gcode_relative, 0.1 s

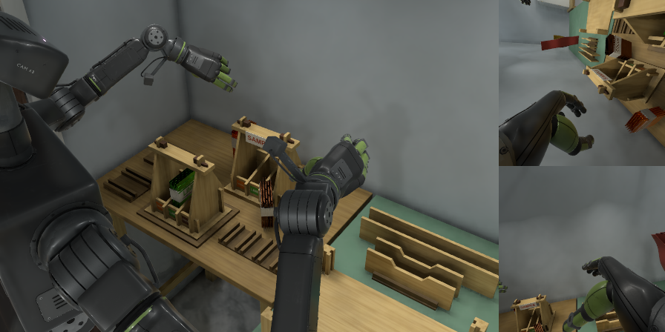R 475 -209 446, 36 76 -55, 92 -18 35, 96, tips 15 -12 123, 21 106 124, 4 106 125, -13 107 122, -28 104 102. L 644 364 302, 71 13 -69, -17 99 1, 44, tips 15 -18 125, 24 -76 126, 7 -77 125, -10 -41 66, -21 -39 60. Base. Camera -82 -776 1027, 46 65 -60, 80 -60 -4

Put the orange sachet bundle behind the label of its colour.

T2 G91 G1 X-1.7 Y7.8 Z-4.3 A0.0 B0.8 C0.5 S43.9
